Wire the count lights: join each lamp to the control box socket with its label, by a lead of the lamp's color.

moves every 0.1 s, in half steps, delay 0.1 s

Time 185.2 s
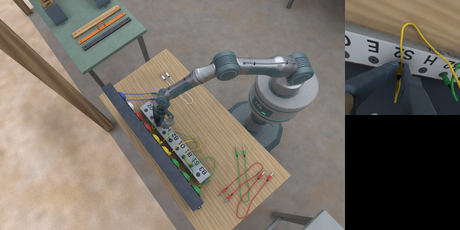C568 R443834358475592470561491421011e536722389

hold
R506522499499500496500
R506506499500500498500
R506498499
R506494499
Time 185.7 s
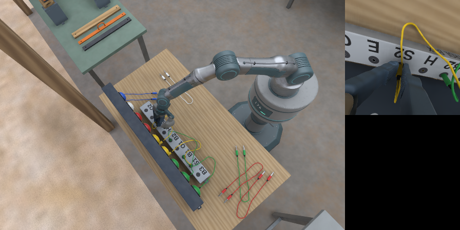C568 R443834358475592471561492421011e537720389

hold
hold
R506494499498500500500
hold
hold
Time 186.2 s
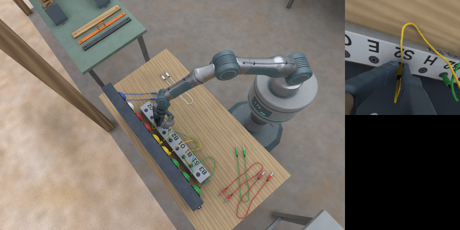C568 R444834358476593471561491421011e537719389

hold
R504490499
R504484501
R502478502
R502470500
R502462500
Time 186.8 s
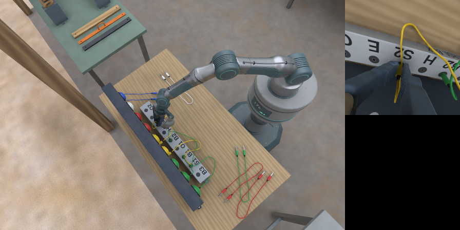C568 R444833358477593471561491422012e537719389

R502458500
R504462499
R504472501
R502478500
R502480500
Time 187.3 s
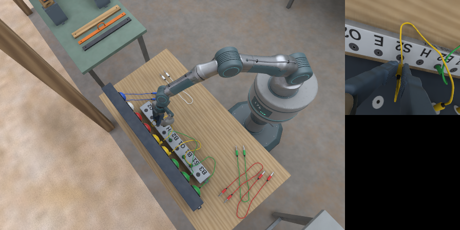C568 R444824358476592470561491422012e540714389

R502488500
hold
hold
hold
hold
R504504499502500502500
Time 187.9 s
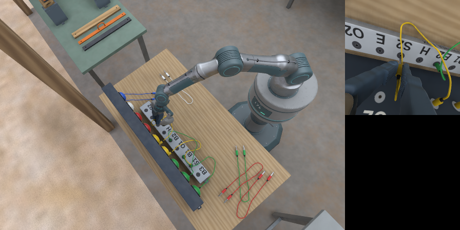C568 R443823358476593470561491422012e540713389

R504512499503500506500
R504516499
R504512499
R504508499
R502508500
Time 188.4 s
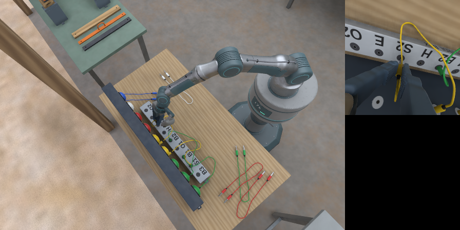C568 R444827358474592472562493421012e540714389

R502508500
R502508500
R504504499
hold
hold
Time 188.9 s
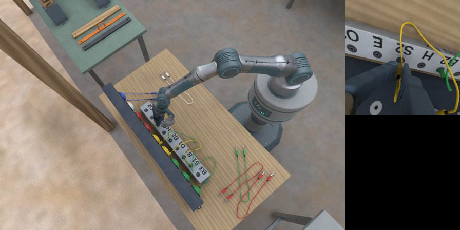C568 R444829358474592472562493421012e539716389

hold
R504504499
R504512499
R504518499500500498500
R504520499
R504522499
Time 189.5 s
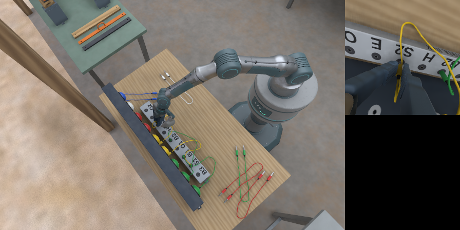C568 R443832358474592472561493421012e538718388

R504522499
R504524499
R504520499
R506518501502500498500
R506522501
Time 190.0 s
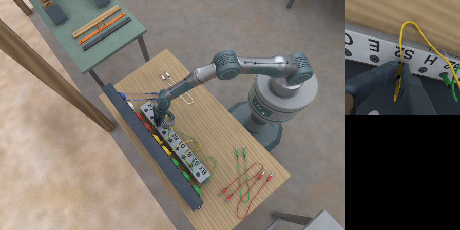C568 R443833358474592472561493421012e537719388

R506526501
R506528499
hold
R506528499
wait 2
R506532501503498495500
R506534501
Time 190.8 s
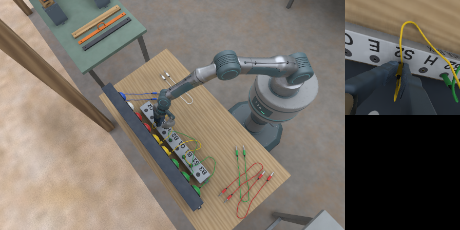C568 R443834358473592472561494421012e537720388

R506536501501500492500
R506538499496500490500
R506540499498500490500
R506542501503500493500
hold
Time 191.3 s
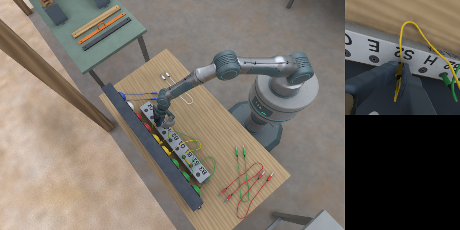C568 R443834358474592471562493422012e537721388

hold
hold
hold
R506538501501500494500
R506538501503500495500
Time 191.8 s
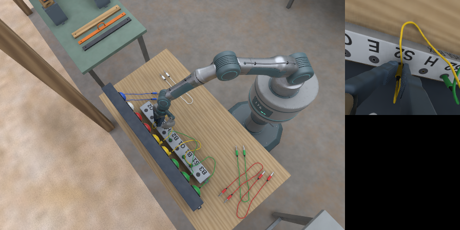C568 R443834358474592472562494422012e537721388

R506540501499500492500
R506540501496500490500
R506540501
R506542501501500492500
hold
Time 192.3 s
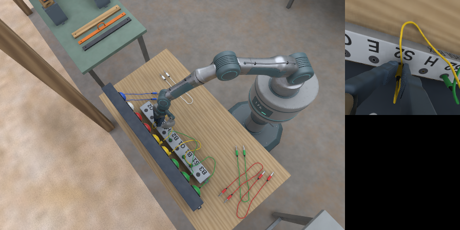C568 R443834358474592472562494422012e537721388

hold
R506522501499500496500
R506506501500500498500
R504498501
R504494501
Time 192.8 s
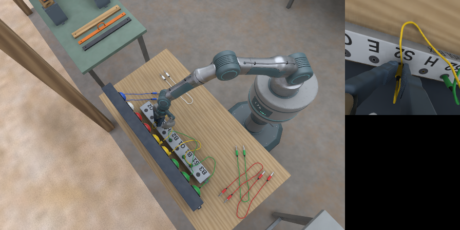C568 R443834358474592472562494422012e537720388

hold
hold
hold
R504494499498500500511
hold
hold
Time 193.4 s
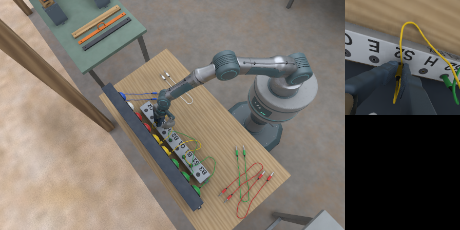C568 R443834358474592472562494422012e538719388

hold
hold
hold
R507492503
R511480504
R511468502502502500500
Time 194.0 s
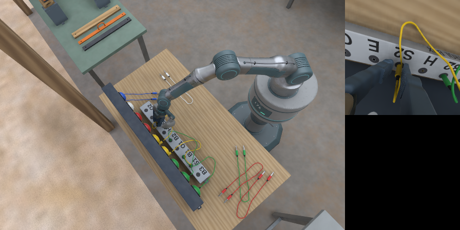C568 R444833358474592472562493422023e538717389

R504458497506500501500
R501456496509500503500
R499454496509500505500
R502464498507500503500
R502480498504500501500
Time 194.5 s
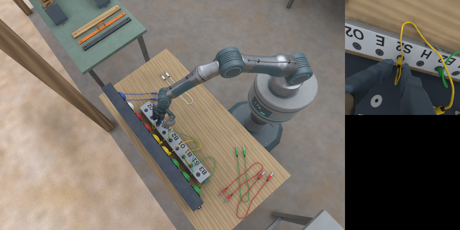C568 R444823358472593477562499421023e542711387

hold
hold
hold
hold
R513504506500500500507
